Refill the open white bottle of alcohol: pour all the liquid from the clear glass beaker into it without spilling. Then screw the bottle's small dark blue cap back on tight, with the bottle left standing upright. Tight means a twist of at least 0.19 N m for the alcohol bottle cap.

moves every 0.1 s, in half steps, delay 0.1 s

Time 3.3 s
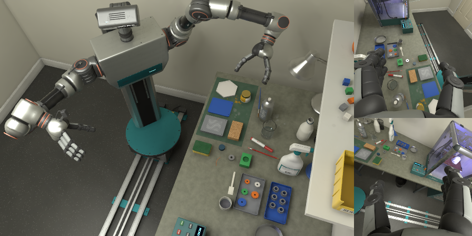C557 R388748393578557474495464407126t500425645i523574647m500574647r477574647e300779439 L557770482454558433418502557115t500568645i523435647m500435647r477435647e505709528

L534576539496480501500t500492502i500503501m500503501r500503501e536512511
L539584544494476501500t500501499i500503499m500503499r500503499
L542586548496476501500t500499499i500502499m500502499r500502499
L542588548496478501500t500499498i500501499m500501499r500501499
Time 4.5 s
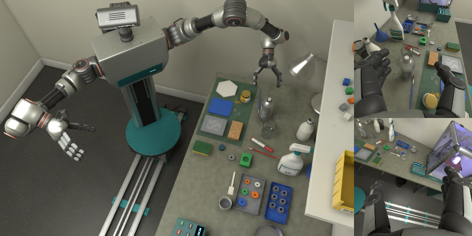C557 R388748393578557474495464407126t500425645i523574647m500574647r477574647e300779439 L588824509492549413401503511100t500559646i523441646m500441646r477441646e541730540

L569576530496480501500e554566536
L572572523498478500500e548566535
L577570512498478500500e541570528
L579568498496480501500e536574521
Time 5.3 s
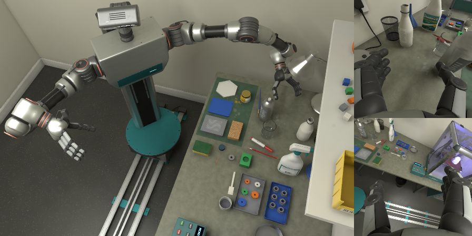C557 R388747393578557474495464407126t500425645i523574647m500574647r477574647e300779439 L621855509517544412402501482104t500562645i523440647m500440647r477440647e560763546

L532538410496482501500e479564416
L523534415496484501500e471558421
L515528429498490500500e472548438
L511522442e479540459
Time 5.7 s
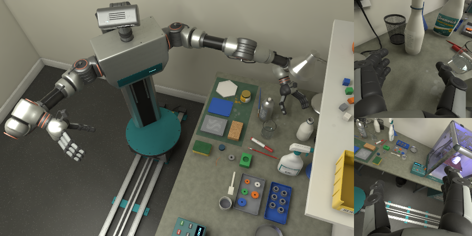C557 R388748393578557474495464407126t500425645i523574647m500574647r477574647e300779439 L628863492526543414404500471104t500562645i523440647m500440647r477440647e556778529

L508514460500498498500e485530472
L503510477e491520479
L500504490
L499500494
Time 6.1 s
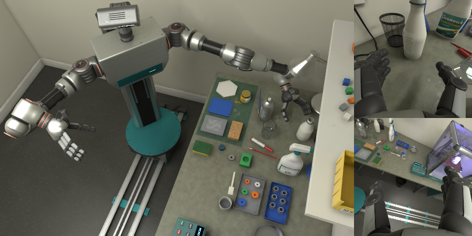C557 R388748393578557474495464407126t500425645i523574647m500574647r477574647e300779439 L630866485527543414405500470104t500562645i523440647m500440647r477440647e553786523

hold
hold
hold
L500500500e484522476
Le469550454
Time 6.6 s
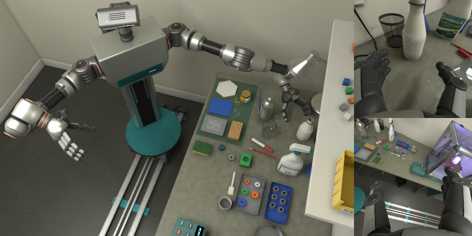C557 R388748393578557474495464407126t500425645i523574647m500574647r477574647e300779439 L630866484528543414405500470104t500562645i523440647m500440647r477440647e552786522

Le462566451
Le461570460
L500500500498498500500e463576469
Le464578479
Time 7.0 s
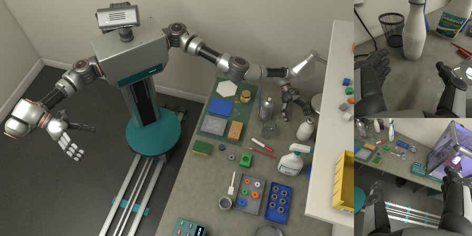C557 R388748393578557474495464407126t500425645i523574647m500574647r477574647e300779439 L630866484527543414405500470104t500562645i523440647m500440647r477440647e545798513

Le464586489
Le464590500
Le465592512
L500500500498500498500e467592523
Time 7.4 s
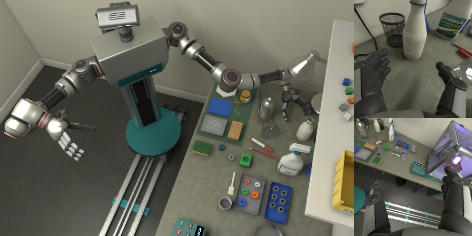C557 R388748393578557474495464407126t500425645i523574647m500574647r477574647e300779439 L630866484528543414405500469104t500562645i523440647m500440647r477440647e537816510

Le471590535
Le475588546
Le479584558
Le485578569
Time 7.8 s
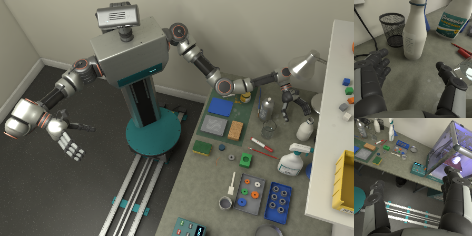C557 R388748393578557474495464407126t500425645i523574647m500574647r477574647e300779439 L630866484528544414405500469104t500562645i523440647m500440647r477440647e531835517

Le490570580
L500500500e496562592
Le504550601
Le504532580
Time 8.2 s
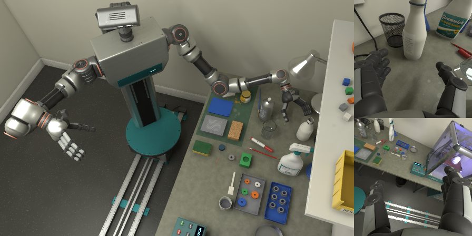C557 R388748393578557474495464407126t500425645i523574647m500574647r477574647e300779439 L630866484528543414405500469104t500562645i523440647m500440647r477440647e529850534

L498502500
hold
L500500500
hold
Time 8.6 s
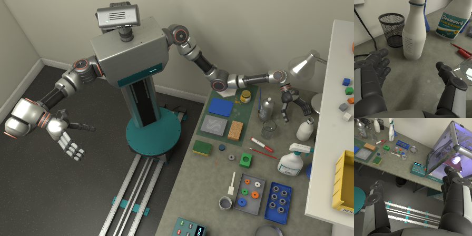C557 R388748393578557474495464407126t500425645i523574647m500574647r477574647e300779439 L629866484528543414405500469104t500562645i523440647m500440647r477440647e529855544

Lt500496500i500503500m500503500r500503500
L503500495t500493500i500505500m500505500r500505500
L506500487500502500500t500494500i500505500m500505500r500505500
L510500476t500497500i500505500m500505500r500505500
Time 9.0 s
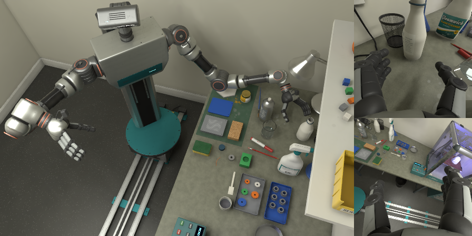C557 R388748393578557474495464407126t500425645i523574647m500574647r477574647e300779439 L630866484528542414405500469099t500559645i523442647m500442647r477442647e529854544

L513500466500504500500i500505500m500505500r500505500
L516502461t500499500i500505500m500505500r500505500
L516506461500502500500t500498500i500505500m500505500r500505500
L514508463500502500500t500497500i500505500m500505500r500505500
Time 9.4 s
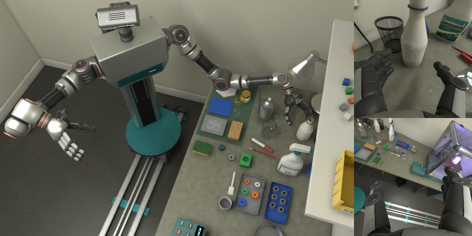C557 R388748393578557474495464407126t500425645i523574647m500574647r477574647e300779439 L632866477526542413404500472090t500556645i523448647m500448647r477448647e533850541

L513510464t500496500i500505500m500505500r500505500
L511512464t500496500i500505500m500505500r500505500
L509512468500500500500t500495500i500505500m500505500r500505500
L508510474t500495500i500505500m500505500r500505500
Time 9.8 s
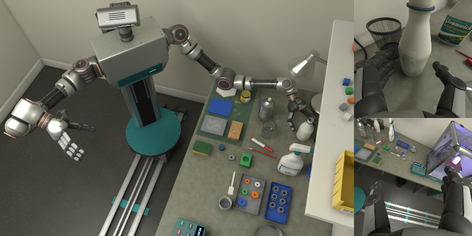C557 R388748393578557474495464407126t500425645i523574647m500574647r477574647e300779439 L635869468525542413404500473082t500553645i523454646m500454646r477454646e537844538

L507508481t500495500i500505500m500505500r500505500
L502506488t500495500i500505500m500505500r500505500
L501502494t500496500i500505500m500505500r500505500
L501502496t500496500i500505500m500505500r500505500
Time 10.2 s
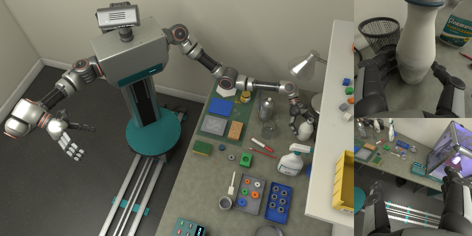C557 R388748393578557474495464407126t500425645i523574647m500574647r477574647e300779439 L637871464524542413404500473071t500548645i523459646m500459646r477459646e539840536

Lt500496500i500505500m500505500r500505500
Lt500495500i500505500m500505500r500505500
Lt500495500i500505500m500501500r500505500
Lt500501500i500505500m500499500r500501500
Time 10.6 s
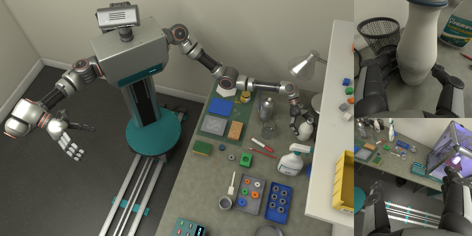C557 R388748393578557474495464407126t500425645i523574647m500574647r477574647e300779439 L637871463525542413404500473064t500545645i523465647m500463647r477464647e540839535

Lt500501500i500501500r500499500
Lt500491499i500503499m500505499r500504499
Lt500481498i500507499m500510499r500509499
Lt500474495i500511498m500513498r500513498
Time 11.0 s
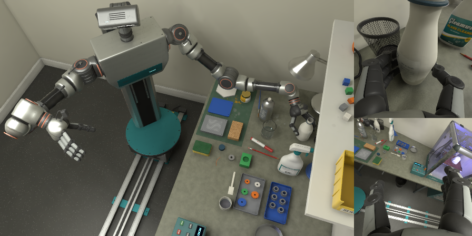C557 R388748393578557474495464407126t500425645i523574647m500574647r477574647e300779439 L637871463525542413404500473064t500545645i523467647m500463646r477465647e540840535

Li500512498
Lt500476496i500513498m500514498r500514498
hold
hold
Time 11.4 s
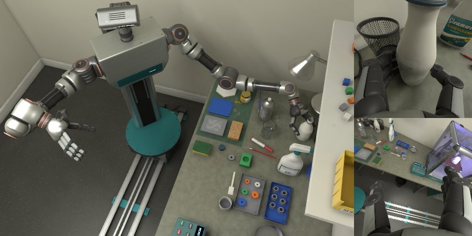C557 R388748393578557474495464407126t500425645i523574647m500574647r477574647e300779439 L637871463525542413404500473059t500541645i523467646m500465646r477466646e540840535

L499494504t500476496
L497488509
L491480522
L486474537500502500500
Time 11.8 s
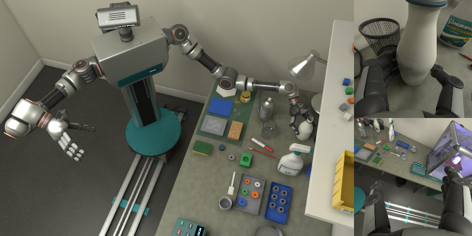C557 R388748393578557474495464407126t500425645i523574647m500574647r477574647e300779439 L637870464524542413404500473059t500542645i523468647m500465646r477466647e539841536

L476478554500504500500
L468482570500508500500
L462486581500510500500
L459488587498510500500
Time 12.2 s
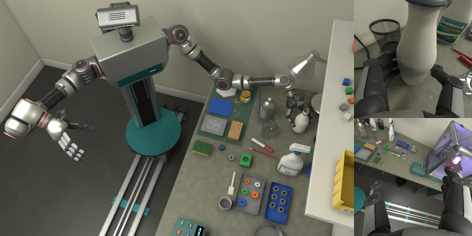C557 R388748393578557474495464407126t500425645i523574647m500574647r477574647e300779439 L632865476522543412403500476059t500542645i523468647m500465646r477466647e535849542

L457486588498510500500
L457482588500512500500
L455474586500512500500
L454464580500512500500
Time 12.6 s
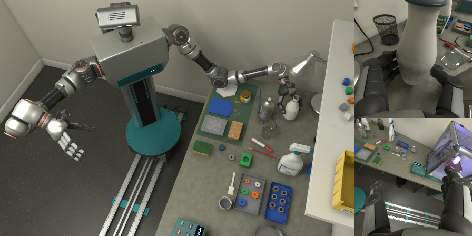C557 R388748393578557474495464407126t500425645i523574647m500574647r477574647e300779439 L622862495516542411402500482059t500542645i523468647m500465646r477466647e529857552

L453452572500510500500
L452442566498510500500e495510545
L448434555498512500500e497508573
L446428543500512500500e501502597
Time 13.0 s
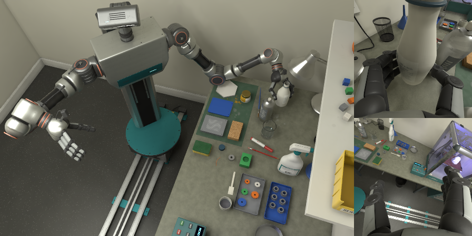C557 R388748393578557474495464407126t500425645i523574647m500574647r477574647e300779439 L612852512510542410401501489059t500542645i523468647m500465647r477466647e527861562

L442424529500512502500e504492603
L437422514498512502500e504488580
L435424498498510500500e505486560
L433428484498510500500e507486547
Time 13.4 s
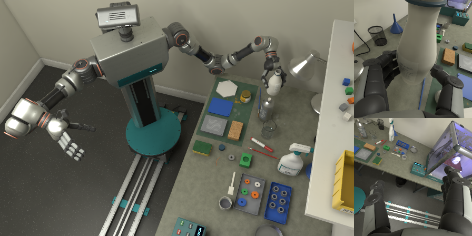C557 R388747393578557474495464407126t500425645i523574647m500574647r477574647e300779439 L599836518503543410400500496059t500542645i523468647m500465646r477466647e527860582

L431436470498512500500
L429444459498512500500
L427454449498510502500
L426462441498510502500
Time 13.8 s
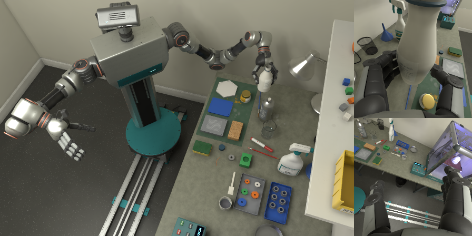C557 R388748393578557474495464407126t500425645i523574647m500574647r477574647e300779439 L583822513497543410400501504059t500542645i523468647m500465646r477466647e528858587

L429470436498510500500
L431476434500510500500e503502469
L431482432500510500500
L432486430498508500500
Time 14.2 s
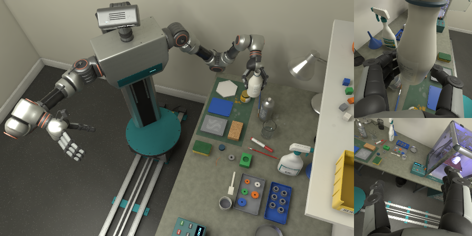C557 R388748393578557474495464407126t500425645i523574647m500574647r477574647e300779439 L567816499491543410401500510059t500542645i523468647m500465647r477466647e529858582

L432490428498508500500
L432492428500510500500
L434496427500510500500e501504453
L438498429498508500500
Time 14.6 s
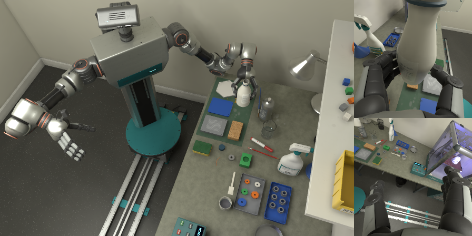C557 R388748393578557474495464407126t500425645i523574647m500574647r477574647e300779439 L552813483485543411401500517059t500542645i523468647m500465647r477466647e530858575

L446498438498506500500
L458498452500504500500
L473500470500504500500
L485500482
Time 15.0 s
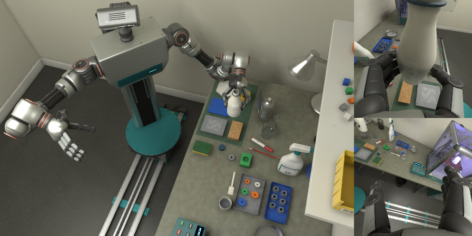C557 R388748393578557474495464407126t500425645i523574647m500574647r477574647e300779439 L540813469481543412402500522059t500542645i523468647m500465647r477466647e530859565

L493500493
hold
hold
B500500501
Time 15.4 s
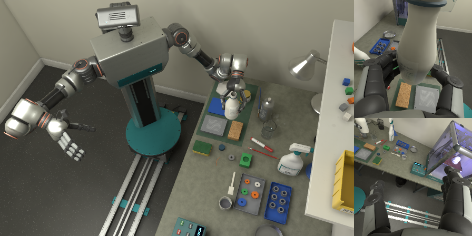C557 R388748393578557474495464407126t500425645i523574647m500574647r477574647e300779439 L537813467480543412403500523059t500542645i523468647m500465647r477466647e529859563

B501499506
L500500500 B504496517
B506493530
B509491542
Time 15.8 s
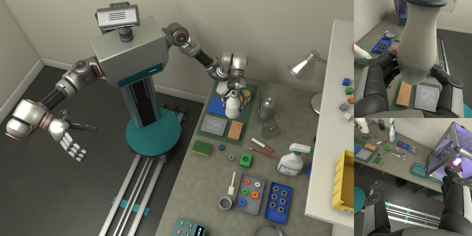C557 R391747392579557475497464407126t500425645i523574647m500574647r477574647e303779436 L539813470482542411402500520059t500542645i523468647m500465647r477466647e529859565

B511489551
B511485560
B512483567
B513482572
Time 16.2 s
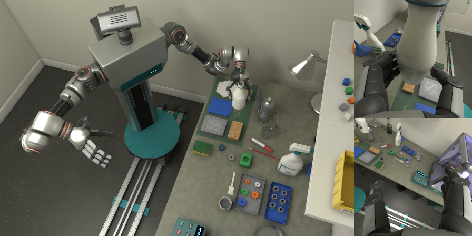C557 R415748385581557488511464407126t500425645i523574647m500574647r477574647e320779415 L549814484495543410400500505059t500542645i523468647m500465647r477466647e524859578

B512481574
B511480575
B510479573
B508480570
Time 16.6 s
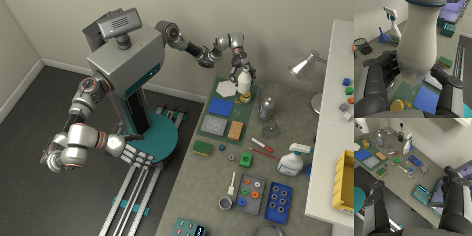C557 R449748382582557506532464412126t500425645i523574647m500574647r477574647e350779390 L557813509516543411402500483059t500542645i523468647m500465647r477466647e511859595

B506481564
B504483557
B503486548
B502490537
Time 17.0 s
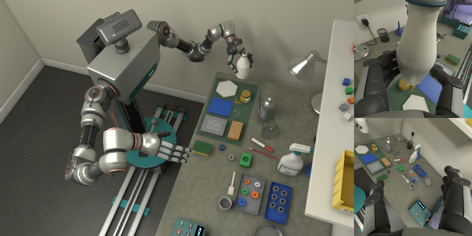C557 R476748387579557523549464420126t500425645i523574647m500574647r477574647e378779375 L557813533533542416407500463059t500542645i523468647m500465647r477466647e495859608

B501493526
B501496514
hold
hold
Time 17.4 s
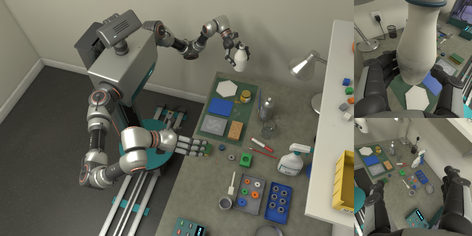C557 R487748391577557529555464425126t500425645i523574647m500574647r477574647e390779371 L555813544541542419410500455059t500542645i523468647m500465646r477466647e487859613

hold
hold
hold
hold
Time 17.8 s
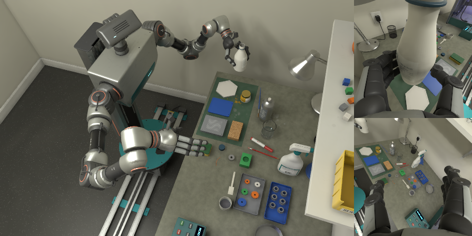C557 R487748391577557529555464425126t500425645i523574647m500574647r477574647e390779371 L555813543540542419410500456059t500542645i523468647m500465647r477466647e488859613

hold
hold
R505508505t500505500i500495500m500495500r500495500 L498500498
R512518512502502500500t500511500i500489500m500489500r500489500 L497504494500502500500
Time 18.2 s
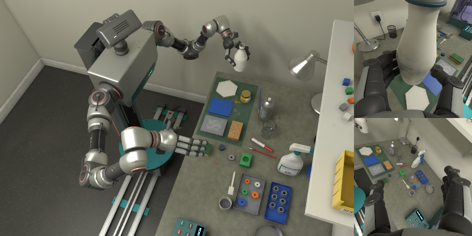C557 R487748391577557529555464425126t500425645i523574647m500574647r477574647e390779371 L555813543540543419410500456059t500542645i523468647m500465647r477466647e488859613

R524534523504504499500t500511500i500489500m500489500r500489500 L496508488
R533550531506506499500t500506500i500500499m500500499r500500499 L494512485500504500500
R541564540508506499500t500504501i500499500m500499500r500499500 L489516480500506500500
R548572545510508496500t500497500i500499500m500499500r500499500 L486522474500506500500
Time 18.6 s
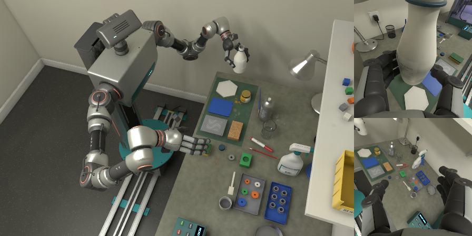C557 R492755396578556528553466422110t500435646i523563647m500563647r477563647e390782370 L554815541539542418410501457059t500542645i523468647m500465647r477466647e487860612

R550574549510508496500t500501499i500495500m500495500r500495500 L485524470500508500500
R548574549510506498500t500502499 L485524468500508500500
R548574549510508498500i500499500m500499500r500499500 L485526468500508500500
R548574549508508497500t500510502i500496501m500496501r500496501 L483526466500508500500
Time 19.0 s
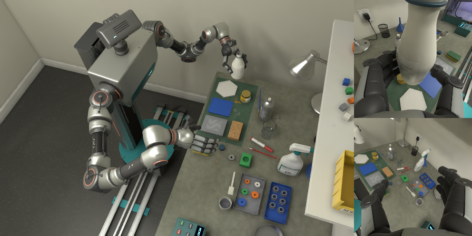C557 R503771406580553528548471417107t500436645i523561647m500561647r477561647e392789371 L551820535534543416407501462059t500542645i523468647m500465647r477466647e484862610

R548574547508508497500t500500499i500499500m500499500r500499500 L483526466500508500500
R550574547510508498500t500502500i500498500m500498500r500498500 L483524466500508500500
R550574547510508498500t500508500i500495500m500495500r500495500 L485526468500508500500
R548574549508506497500t500499499i500501499m500501499r500501499 L485526468500510500500e487512482
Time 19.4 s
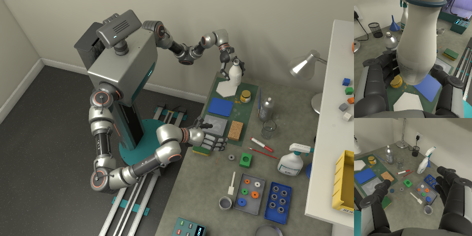C557 R514787417583549526542476412101t500439646i523559647m500559647r477559647e398796372 L547826527529543414405501468059t500542645i523468647m500465647r477466647e481865607

R548574549508508497500 L483526468500510500500
R548574549508508499500t500495499 L483524466500508500500
R548572549508508499500i500502500m500502500r500502500e546530519 L485524466500508502500
R550574547510508498500 L485526468500508500500
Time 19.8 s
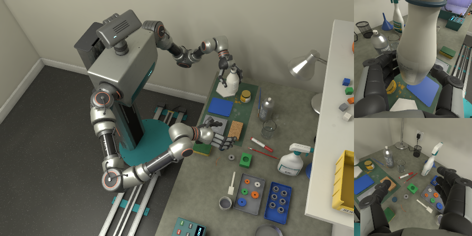C557 R526804428585546524536481409101t500440645i523559646m500559646r477559646e407804375 L543832520523543413403501475059t500542645i523468647m500465647r477466647e478867603

R550574547510508496500 L485526468500508500500
R548574547508508497500 L485526468500508500500
R548572549508508499500 L483524466500508500500
R550572549508510499500 L483526466500508500500
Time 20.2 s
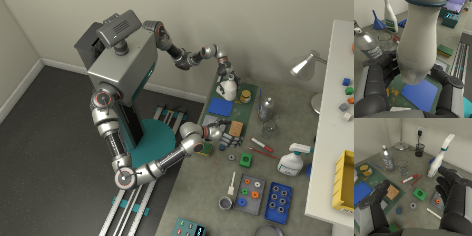C557 R537820438587543522531486406104t500439645i523560646m500560646r477560646e417813381 L540838512518543411402501481059t500542645i523468647m500465647r477466647e476869600

R550574547508510497500 L485526468500508500500
R548574547510508496500 L485526468500508500500
R548574547510508498500 L483526468500508500500
R550574547508508499500 L483524468500508500500i500513497r500514497
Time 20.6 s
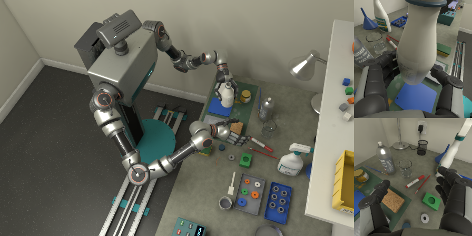C557 R548837449589540520525493403104t500439645i523560646m500560646r477560646e427825392 L536844505512543411401501487059t500542645i523468647m500465647r477466647e474871597

R552576545508510499500 L485522470500508500500
R551574541508510497500 L487520472500508500500e493506481
R545562531 L488518478500506500500
R535548519502504500500 L491514483500504500500
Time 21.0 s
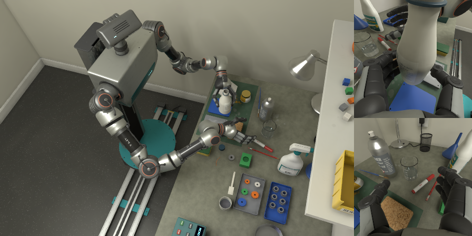C557 R560853459591538517519499402104t500438645i523560646m500560646r477560646e435837405 L533849498507543410400501493059t500542645i523468646m500465646r477466647e472872594

R524534510 L494508489
R515520504 L497504492500502500500
R506508501
R502502500
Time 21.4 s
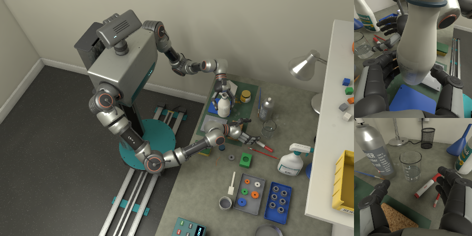C557 R566861462591538516517500401104t500438645i523560646m500560646r477560646e439840412 L531852495504543410400501495059t500542645i523468646m500465646r477466647e472872592

hold
hold
R506502501t500504500i500497500m500497500r500497500
R513506504t500507500i500495500m500495500r500495500
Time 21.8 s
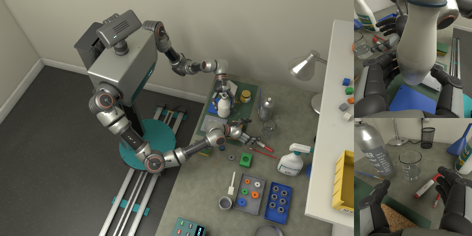C557 R566861462591538515517500401104t500438645i523560646m500560646r477560646e439840412 L531852495504543410400501496059t500542645i523468646m500465646r477466647e472872592

R525510506t500506500i500495500m500495500r500495500
R535514507t500503500i500495500m500495500r500495500
R540516508i500495500m500495500r500495500
R540516508502500500500t500501500i500494500m500494500r500494500
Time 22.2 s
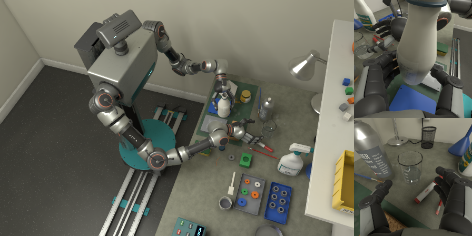C557 R571864463591538516517500401093t500444645i523555646m500555646r477555646e443838416 L531852495504543410400501496059t500542645i523468646m500465646r477466647e472872592

R538516510t500502500i500494500m500494500r500494500
R538516508t500503500i500494500m500494500r500494500
R535516507t500504500i500494500m500494500r500494500
R533512507t500504500i500495500m500495500r500495500
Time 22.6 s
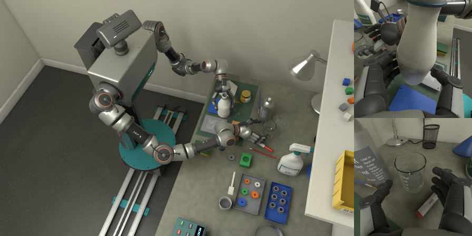C557 R580867465591537516517501401085t500445645i523548646m500548646r477548646e451835422 L531852495504543410400501495059t500542645i523468646m500465646r477466647e472872592

R527512506t500505500i500495500m500495500r500495500
R521508503t500505500i500495500m500495500r500495500
R514504502t500505500i500495500m500495500r500495500 L498500500
R508502501t500505500i500495500m500495500r500495500
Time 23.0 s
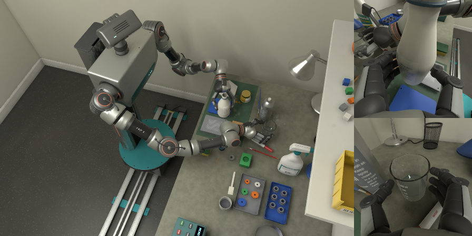C557 R586870466591537516517501401075t500450645i523543646m500543646r477543646e457830427 L531852495504543410400501495059t500542645i523468646m500465646r477466647e472872592

R504502499t500505500i500495500m500495500r500495500
Rt500505500i500495500m500495500r500495500
Rt500499500i500495500m500500501r500495500
Ri500495500r500495500
